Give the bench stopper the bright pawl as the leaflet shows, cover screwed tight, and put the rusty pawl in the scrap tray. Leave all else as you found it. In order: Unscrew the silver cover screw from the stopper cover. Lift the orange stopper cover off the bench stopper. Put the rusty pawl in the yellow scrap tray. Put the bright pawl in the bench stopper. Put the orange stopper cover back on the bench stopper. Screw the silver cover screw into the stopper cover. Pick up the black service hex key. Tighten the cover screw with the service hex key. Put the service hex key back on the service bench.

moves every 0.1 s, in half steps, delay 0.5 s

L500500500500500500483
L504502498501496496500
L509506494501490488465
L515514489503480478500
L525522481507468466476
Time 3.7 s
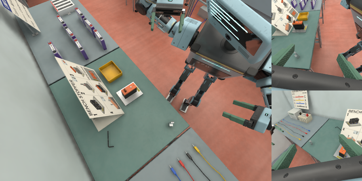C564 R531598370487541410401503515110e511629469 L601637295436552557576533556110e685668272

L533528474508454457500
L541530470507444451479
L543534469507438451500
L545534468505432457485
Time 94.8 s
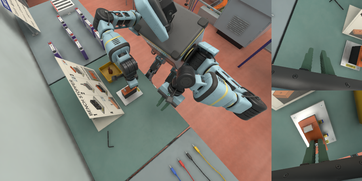C564 R490681343500600499486500599008e454613410 L528656301466589469433500574020e618631295

hold
R503500500500500500511
hold
hold
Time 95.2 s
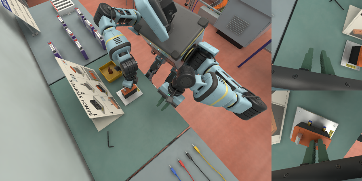C564 R489681343499600500536500593008e457609411 L528656301466589469433500574020e618631295

hold
R497498500498492499500
R497498500500452500500
R500500500500408500500e487520498
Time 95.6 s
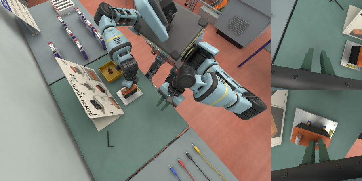C564 R490681343499600500537500593019e458608410 L528656301466589469433500574020e618631295

R500502500500388500500
R500500500502384501500
R500498500502384501500
R500500500500386500500
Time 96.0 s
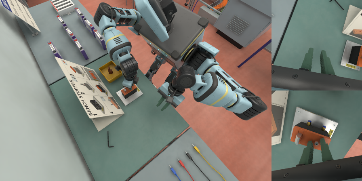C564 R490680343500600500512500599019e456610411 L528656301466589469433500574020e618631295

R500502500499384502500
R500502500499384502500e490520498
R500500500500384500500
R500498500500384500500
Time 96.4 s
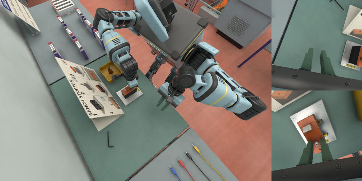C564 R490680343500600500440500580019e453616410 L528656301466589469433500574020e618631295

R497500500502386501500
R500500500500386503500
R500500500500384500500e495518497
R500502500500384500500
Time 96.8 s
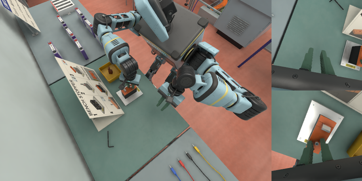C564 R490680343500600500400500504019e450621409 L528656301466589469433500574020e618631295

R500500500500384500500
R500500500500384500500
R500500500500386500500
R500500500499386502500e498514496
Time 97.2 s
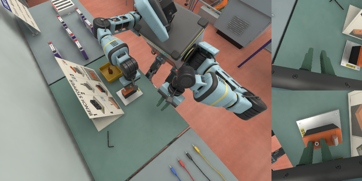C564 R490680343500600500433500426019e448626408 L528657300466589469433500574020e618631295

R500500500500384503500
R500500500502384501500
R500502500500384500500
R500500500500386500500e500510497
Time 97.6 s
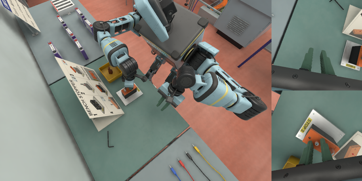C564 R490680343500600500514500401019e447631407 L528656301466589469433500574020e618631295

R500500500502384501500
R500500500500392500500
R500500500500434500500
R500500500499476502481
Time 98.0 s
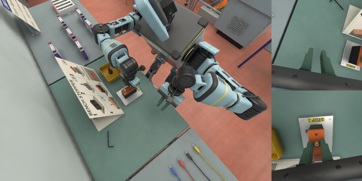C564 R490680343500600500585500448019e447635406 L528656300466589469433500574020e618631295

hold
hold
hold
R500500500500510500500
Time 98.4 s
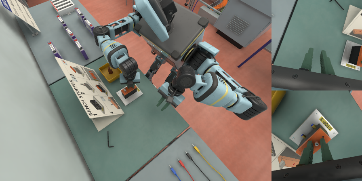C564 R490680343500600500599500517019e447637406 L528656300466589469433500574020e618631295

R500500500501550498500
R500500500501592498500e502488501
R500500500500612500500
R500500500500616500500
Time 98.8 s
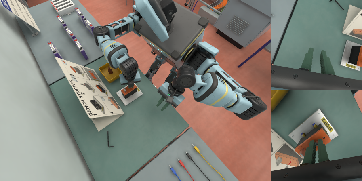C564 R490680343500600499598500519008e447637406 L528656301466589469433500574020e618631295

R500500500500614500500e502484504
R500500500498614499500
R500500500498616499500
R500500500500616500500
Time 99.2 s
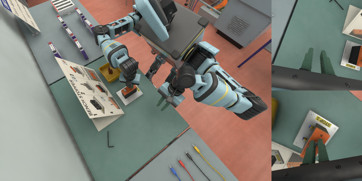C564 R490680343500600500592500461008e447635406 L528656301466589469433500574020e618631295

R500500500500616500500e504478505
R499500502500614500500
R499500502498614499500
R499500502498616499500
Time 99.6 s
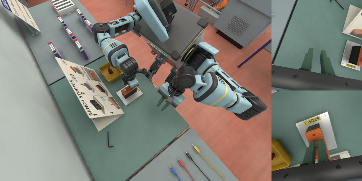C564 R490680343500600500529500404008e447632407 L528656300466589469433500574020e618631295

R499500502501616498500e507476505
R499500502501616498500
R500500503500616500500
R500500503500614500500
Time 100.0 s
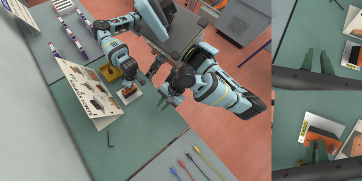C564 R490680343500600499436499423008e448628408 L528656300466589469433500574020e618631295

R502500501501614498500
R502500501501616498500e513472502
R502500501501616498500
R502500501500614500500
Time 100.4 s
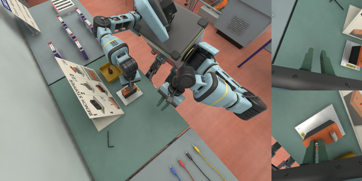C564 R490680342500600499401500489008e449623409 L528656300466589469433500574020e618631295

R502500501500614500500
R502500501501616498500e519468504
R502500501501616498500
R502500501500606500500
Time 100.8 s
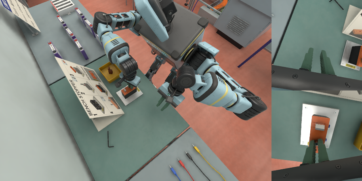C564 R490680343500600500428500570008e452617410 L528656301466589469433500574020e618631295

R502500501500566500500
hold
hold
R503500500500500500500
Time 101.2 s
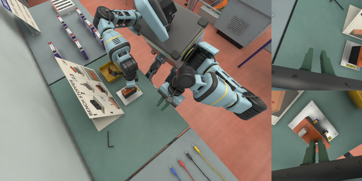C564 R489681343500600500518500598008e456611410 L528656301466589469433500574020e618631295

hold
hold
R502500501500498497511
hold
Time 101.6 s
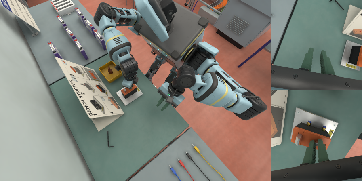C564 R489681343499600500536500593008e457608411 L528656300466589469433500574020e618631295

R503500500500498500500
hold
R498498499500492500500
R497498500500452500500
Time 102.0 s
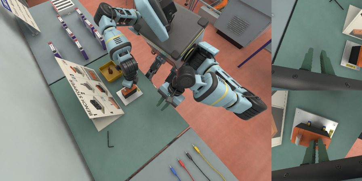C564 R489681343500600500537500593008e457609411 L528656300466589469433500574020e618631295

R499500502500408500500
R500502500502388501500
R500500500499384502500
R500500500499384502500
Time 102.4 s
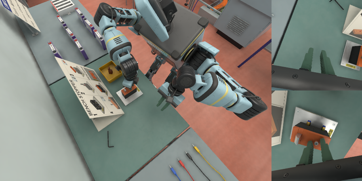C564 R490680343500600500534500594019e457609411 L529656300466589469433500574020e618631295

R500500500500386500500e491522496
R500500500502386501500
R500500500500384500500
R500500500500384500500
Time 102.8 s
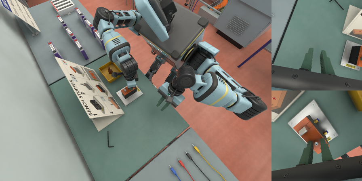C564 R490680343500600500458500591019e453615410 L528656300466589469433500574020e618631295

R500500500499384502500
R500500500499386502500
R500500500502386501500e495518497
R498500499502384501500
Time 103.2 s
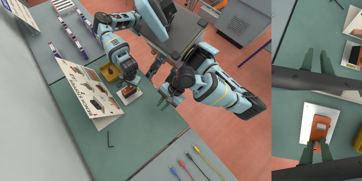C564 R490680343500600500403500526019e450621409 L529656300466589469433500574020e618631295

R501500498500384500500
R500502500500384500500
R500500500500386500500e497514498
R499500502500386500500
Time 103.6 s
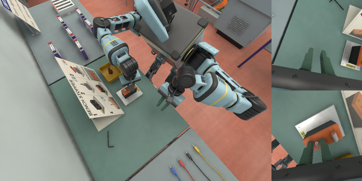C564 R490680343500600500418500443019e449626408 L528656301466589469433500574020e618631295

R500500500499384502500
R500500500500384503500
R500500500502384501500
R500500500500384500500e498508499
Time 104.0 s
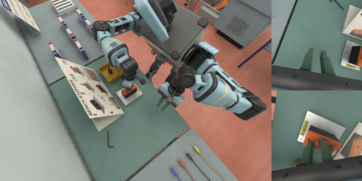C564 R490680343500600500503500400019e448630407 L528656301466589469433500574020e618631295

R500500500500384500500
R500500500502386501500
R500500500502394501500
R500500500500432500500
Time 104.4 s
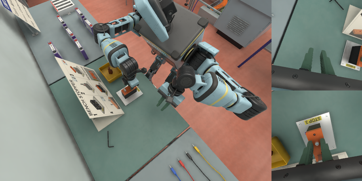C564 R490680343500600500572500430019e447634406 L528656301466589469433500574020e618631295

R500502500500476500481
R500500500
hold
hold
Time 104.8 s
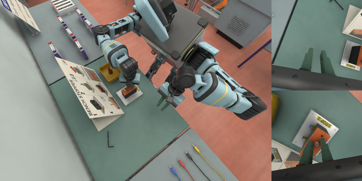C564 R490680343500600500600500508019e447636406 L528656300466589469433500574020e618631295

R500498500499508502500
R500500500500548500500
R500500500498592499500
R500500500498612499500e500486503
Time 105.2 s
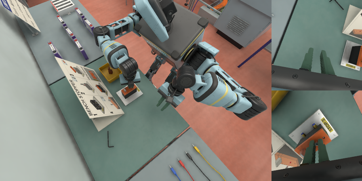C564 R490680343500600500598500519008e447637406 L528656301466589469433500574020e618631295

R500500500500616500500
R500500500501616498500
R500500500500616500500e502482504
R500500500500616500500
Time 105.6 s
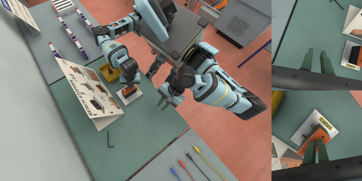C564 R490680343500600500598500483008e447636406 L528656301466589469433500574020e618631295

R500500500498616499500
R499500502498614499500
R499500502500614500500e504478505
R499500502500616500500
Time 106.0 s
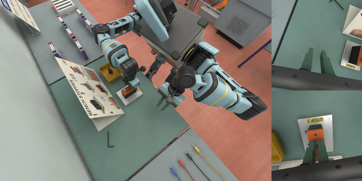C564 R490680343500600500549500413008e447633407 L528656300466589469433500574020e618631295

R499500502500616500500
R499500502501614498500
R499498502501614498500e507476505
R500498503500616500500
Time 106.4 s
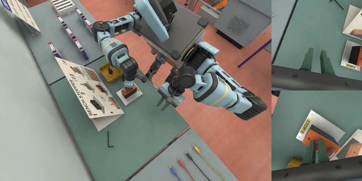C564 R490680342500600500465500406008e448629407 L528657300466589469433500574020e618631295

R500498503500616500500
R500498503500616500500
R500498503501616498500e514468505
R502498501501614498500
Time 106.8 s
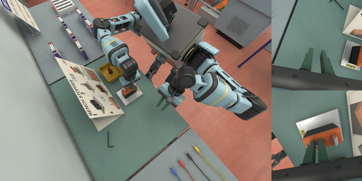C564 R490680342500600500403500478008e449625408 L528656300466589469433500574020e618631295

R502498501500614500500
R502498501500616500500
R502498501501616498500
R502498501501616498500
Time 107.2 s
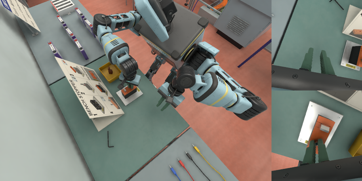C564 R490681342500600499415500552008e451619409 L528657300466589469433500574020e618631295

R502498501500608500500
R502498501500566500500
R503498500500522500500
hold
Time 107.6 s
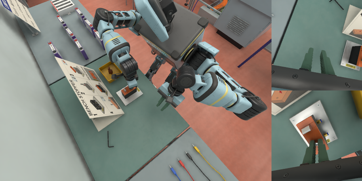C564 R489681343500600500486500599008e454613410 L528656300466589469433500574020e618631295

hold
R503498500498498499511
hold
hold
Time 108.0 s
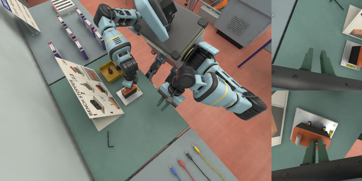C564 R489681343499600500537500593008e456610410 L528656301466589469433500574020e618631295

hold
R497502500500492500500
R499500502502452501500
R500500500502408501500e488520496
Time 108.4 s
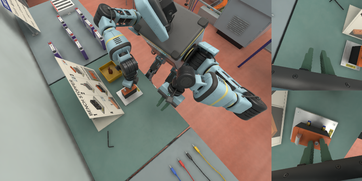C564 R490680343500600500536501593019e456610411 L529656301466589469433500574020e618631295

R500500500500388500500
R500500500500386500500
R500500500500384500500
R500500500499384502500
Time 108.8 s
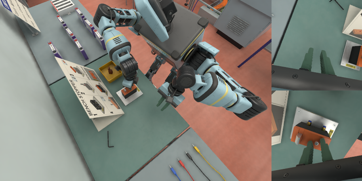C564 R490680343500600500522500598019e455611410 L528656301466589469433500574020e618631295

R500500500499386502500
R500500500502386501500e493520495
R498500499502384501500
R500500500500384500500
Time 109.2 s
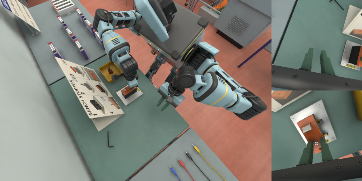C564 R490680343500600500431500573019e452617410 L528656301466589469433500574020e618631295

R500500500500384500500
R500500500499384502500
R500502500499386502500e495518497
R500500500500386500500
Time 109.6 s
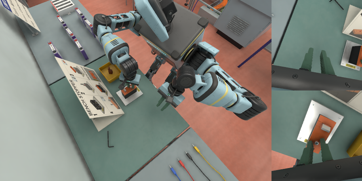C564 R490680343500600500400500505019e450622409 L528656301466589469433500574020e618631295

R500500500502384501500
R500500500502384501500
R500500500500384500500e498514496
R500500500500384500500
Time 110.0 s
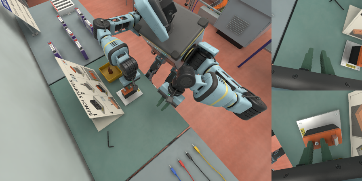C564 R490680343500600500441499419019e448627408 L528656301466589469433500574020e618631295

R500500500500384500500
R500502500500386500500
R500500500499386502500
R500500500500384503500e501504498
